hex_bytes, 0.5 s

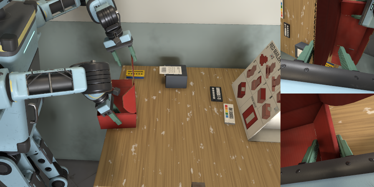R -105 875 1056, 52 85 1, 2 -1 -100, 46. L -64 652 1171, 34 94 -1, -94 34 4, 60. Base. Camera 917, -1 58 82, 100 1 0

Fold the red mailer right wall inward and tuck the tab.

7E680B83680080080094F800800800800800800752800800800
